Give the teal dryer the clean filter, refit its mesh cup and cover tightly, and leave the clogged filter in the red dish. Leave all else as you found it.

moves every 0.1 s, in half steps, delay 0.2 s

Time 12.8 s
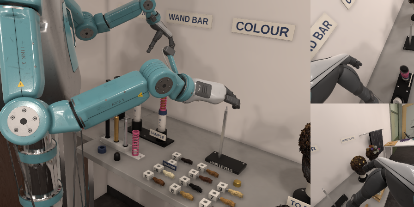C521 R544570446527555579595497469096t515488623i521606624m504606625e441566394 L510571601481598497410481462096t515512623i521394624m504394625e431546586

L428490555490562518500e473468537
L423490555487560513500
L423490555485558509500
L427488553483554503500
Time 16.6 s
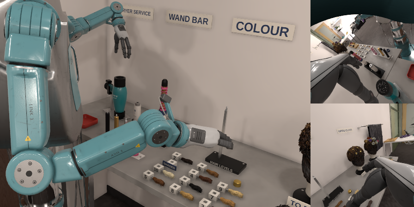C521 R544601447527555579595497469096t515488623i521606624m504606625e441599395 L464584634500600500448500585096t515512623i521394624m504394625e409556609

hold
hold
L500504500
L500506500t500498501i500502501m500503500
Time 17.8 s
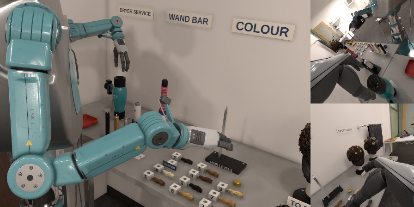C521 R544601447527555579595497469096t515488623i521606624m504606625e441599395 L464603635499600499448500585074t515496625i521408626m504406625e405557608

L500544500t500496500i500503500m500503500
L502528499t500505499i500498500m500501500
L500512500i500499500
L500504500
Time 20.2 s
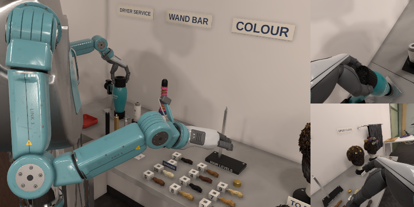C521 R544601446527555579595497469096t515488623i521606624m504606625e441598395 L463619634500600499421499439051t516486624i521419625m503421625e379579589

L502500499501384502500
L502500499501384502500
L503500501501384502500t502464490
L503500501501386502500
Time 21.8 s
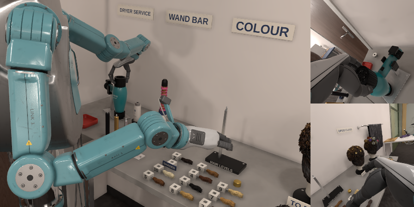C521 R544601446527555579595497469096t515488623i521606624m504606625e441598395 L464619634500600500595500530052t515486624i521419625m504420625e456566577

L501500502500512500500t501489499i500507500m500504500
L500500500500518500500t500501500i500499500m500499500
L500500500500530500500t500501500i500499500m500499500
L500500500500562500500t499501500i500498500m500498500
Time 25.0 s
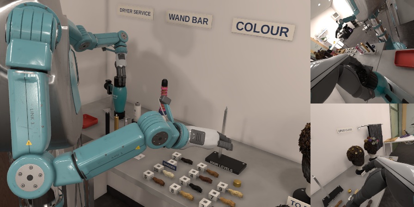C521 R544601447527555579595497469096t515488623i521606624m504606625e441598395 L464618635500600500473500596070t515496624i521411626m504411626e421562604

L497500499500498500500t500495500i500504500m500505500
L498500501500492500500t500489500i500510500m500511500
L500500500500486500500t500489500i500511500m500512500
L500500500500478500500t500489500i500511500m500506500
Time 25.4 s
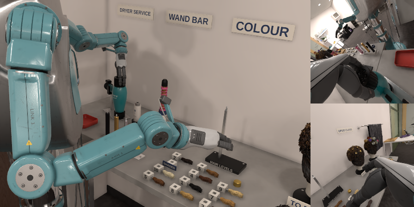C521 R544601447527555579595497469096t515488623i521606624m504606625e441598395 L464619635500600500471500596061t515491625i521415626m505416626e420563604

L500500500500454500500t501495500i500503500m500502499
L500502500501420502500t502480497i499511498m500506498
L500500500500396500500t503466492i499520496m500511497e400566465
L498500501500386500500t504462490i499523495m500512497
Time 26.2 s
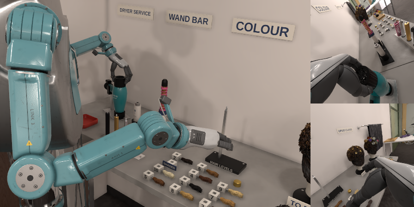C521 R544601447527555579595497469096t515488623i521606624m504606625e441599395 L463618635499600500400499510051t515486625i521420626m504421625e392582590

L502500499500386500500
L503500498500386500500t503463490i499525495
L503500498500386500500t503465491i499524495m501514497e568544434
L503500498500386500500
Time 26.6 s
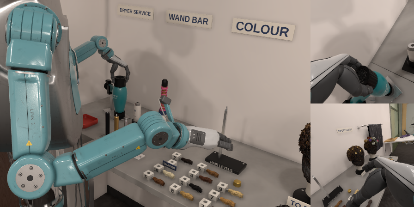C521 R544601446527555579595497469096t515488623i521606624m504606625e441599395 L463618635500600500426500433051t515486625i521420626m504421625e393594575

L503500498499386503500t503466491i499523495
L506500499499386503500t503467492m500513497
L506500499501386502500i499522496
L505500497499386503500
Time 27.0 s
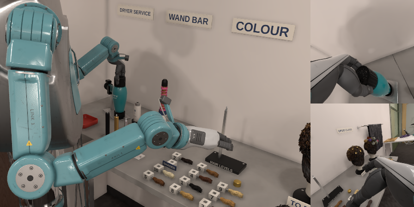C521 R544601446527555579595497469096t515488623i521606624m504606625e441599395 L463618635501600499490499401051t515487625i521420625m504421625e407598566

L503500498499386503500e610460504
L504500500499386503500
L504500500499386503500
L503500501499384503500t502467492i500521496m501512497
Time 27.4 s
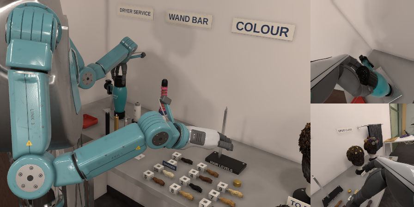C521 R544601446527555579595497469096t515488623i521606624m504606625e441598395 L463618635501600500574499433051t515487625i521420625m504422625e436591564

L501498502499384503500e595402541
L501500502498386501500e584386550
L506500499500414500500
L506498499500458500500e518450531
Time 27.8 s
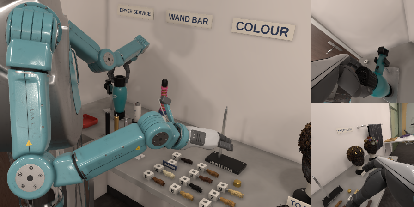C521 R544601446527555579595497469096t515488623i521606624m504606625e441598395 L463618635500600500599500511052t512488624i522421625m504422625e454572573

L504498500500488500500
hold
Lt505466492
hold
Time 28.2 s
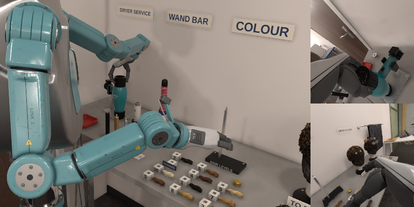C521 R544601446527555579595497469096t515488623i521606624m504606625e441598395 L463618634500600501595500530051t513488624i522421625m504422625e457566577

hold
hold
L500500500500504500500t502482498i499510499m500506499
L500500500500510500500t499500500i500501500m500500501
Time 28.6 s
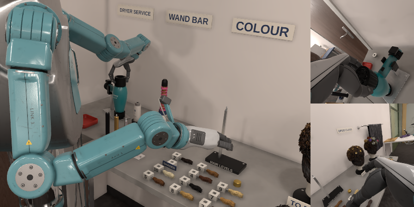C521 R544601447527555579595497469096t515488623i521606624m504606625e441598395 L464618635500600500595500530052t515488624i522421625m504422625e457566577

L500500500500520500500t499501500i500499500m500499500
L502500499500530500500t499501500i500499500m500498500
L500500500500560500500t500501500i500498500m500498500
L500500500499592498500t500502500i500498500m500497500
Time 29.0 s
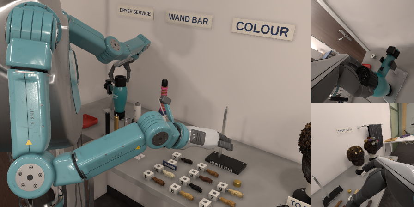C521 R544601447527555579595497469096t515488623i521606624m504606625e441598395 L464618635500600500599500517056t515490625i522419626m504420626e457569573

L500500500500608500500t500507500i500492500m500492500
L500500500500612500500i500491500m500492500
L500502500500612500500t500503500i500494500
L500500500500610500500i499500500
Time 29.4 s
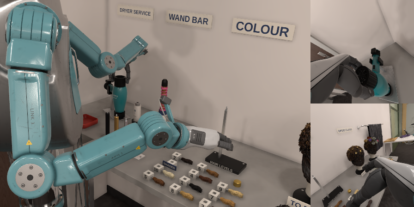C521 R544601446527555579595497469096t515488623i521606624m504606625e441598395 L464618635500600500584500446069t515496625i522411626m504413626e450584558

L498498501500610500500e401562490
L497498502502610499500e357558534
L497500502502612499500e335538566
L499500498500612500500e353512567
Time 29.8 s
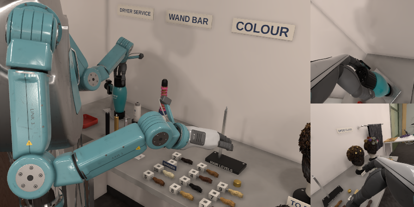C521 R544601446527555579595497469096t515488623i521606624m504606625e441598395 L464618635500600500519500402070t515496625i521411626m504411626e429597555

L499500498498610501500
L500500500497610499500
L499498503497610499500
L498498504499610498500
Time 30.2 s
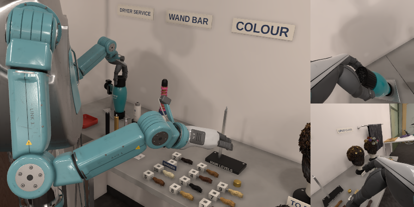C521 R544601446527555579595497469096t515488623i521606624m504606625e441598395 L464618634499600501450500413070t515496625i521411626m504411626e407599565

R500500500 L496498505499610498500
L499500505497610499500e488446577
L499498505497610499500
L500498504499610498500
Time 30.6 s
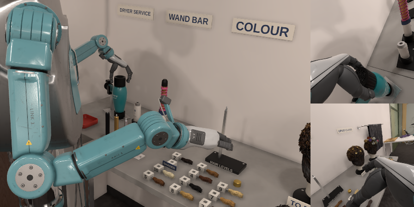C521 R544601446527555579595497469096t515488623i521606624m504606625e441598395 L464618634499600501401499487070t515496625i521411626m504411626e393588583

L499498503499610498500
L501498502499612498500
L501498502500612500500
L499498503500610500500
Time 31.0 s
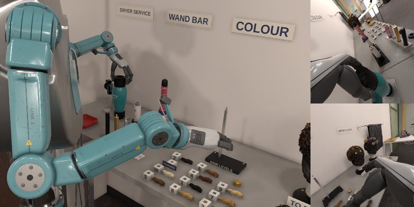C521 R544601446527555579595497469096t515488623i521606624m504606625e441598395 L464618634500600500416500554070t515496625i521411626m504411626e399578595

L498500501500610500500
L500498500502604499500
L500496500500566500500
hold
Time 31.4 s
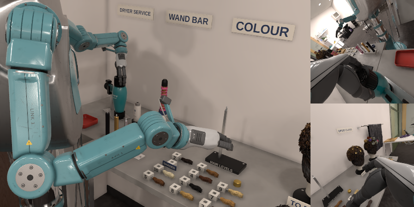C521 R544601446527555579595497469096t515488623i521606624m504606625e441598395 L464618635500600500490500600070t515496625i521411626m504411626e426559604

L500502500501504502500
hold
hold
hold
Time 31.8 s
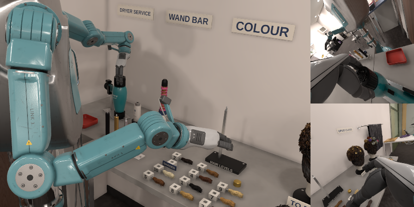C521 R544601447527555579595497469096t515488623i521606624m504606625e441598395 L463618635500600500501500600070t515496625i521411626m504411626e430556603

L500500500502496499500t500498500i500501500m500503500
L500500500502490499500t500492500i500507500m500508500
L500500500500480500500t500489500i500510500m500512500
L500502500500468500500t500489500i501510500m500512500
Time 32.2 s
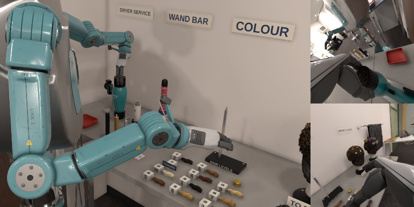C521 R544601446527555579595497469096t515488623i521606624m504606625e441598395 L464618635500600501499499600068t515495625i521412626m504413626e429557603

L500502500500438500500t500496500i501504500m500506500
L500502500500406500500t501494500m500502499
L498502501499390498500t502479497i499512498m500506498e390572475
L498500501499386498500t504465492i499521496m500511497
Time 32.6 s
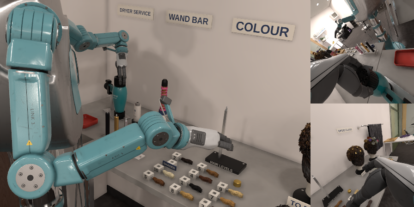C521 R544601446527555579595497469096t515488623i521606624m504606625e441598395 L464618634499600501456499590054t514489625i522419626m504422626e415566603

L497500499499384498500t504462490i499523495m500513496
L499500498500384500500t505461489i499526494m501515496e424568436
L499500498499384498500
L500500500499384498500m501515496
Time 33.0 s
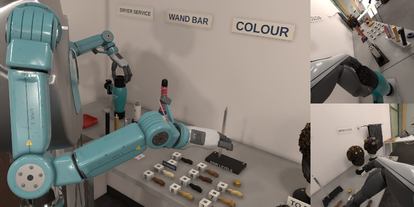C521 R544601446527555579595497469096t515488623i521606624m504606625e441598395 L464618634499600501404499528051t514486624i521420626m504422625e395580593

L500500500500386500500e493556425
L502502499500386500500t504463490i499524494
L502502499500384500500t504466491i499523495m500514497
L502500499500384500500t504467492i499522496m500513497
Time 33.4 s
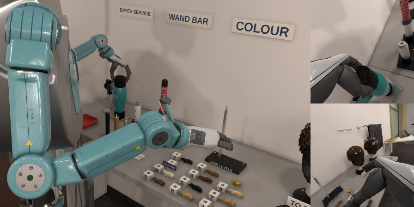C521 R544601446527555579595497469096t515488623i521606624m504606625e441598395 L463618635499600500415499448051t514487625i522420625m504422625e393592578

L503500498500386500500t504468493i499521496m500512497
L503502498501386502500t504469493i499520496
L503502498501386502500t504470493
L503500498501384502500i499519496
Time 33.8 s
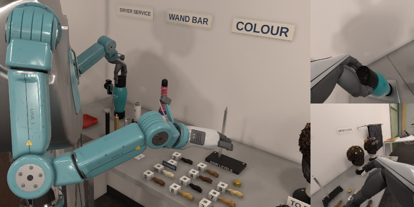C521 R544601446527555579595497469096t515488623i521606624m504606625e441598395 L463618635500600499471499404051t514487625i522420625m504422625e403597569

L503500498501384502500i499520496
L503502498499386503500t504466492i499521496m501512497
L503500498499386503500t504465491i499522495m501513497
L503498498499394503500
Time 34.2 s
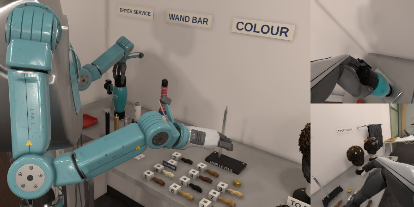C521 R544601446527555579595497469096t515488623i521606624m504606625e441598395 L463618635501600500561499421051t515487624i521421625m504423625e432594564

L503488498499432503500
L503478498501474502500
L500482500
L500492500
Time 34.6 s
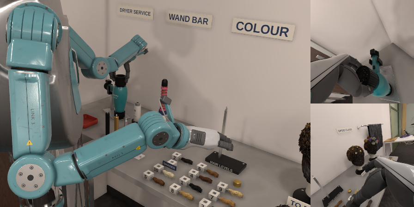C521 R544601447527555579595497469096t515488623i521606624m504606625e441598395 L464615634500600500592500461051t516487624i521420625m504423625e445585567

Lt502466492i499522496
hold
hold
L500488500500506500500t502467492i499521496m500512497
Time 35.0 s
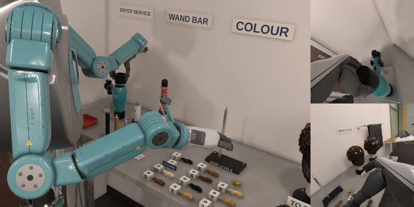C521 R544601447527555579595497469096t515488623i521606624m504606625e441598395 L464614635500600500592500461051t516487624i521420625m504423625e445584568

L500476500500514500500
L500460500500522500500e500504493
L500448496500526500500t501468493m501512497e506502487
L495446484500524500500e511504475
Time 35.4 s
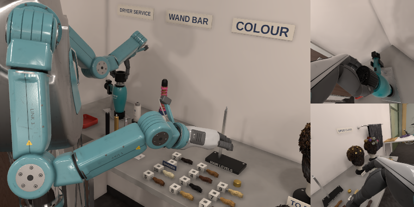C521 R544601447527555579595497469096t515488623i521606624m504606625e441598395 L464610635500600500588500453051t516487624i521420625m504423625e444585567

L490456471500522500500e507508465
L482480455500520500500e493522453
L477508442498522501500
L474540434498526501500
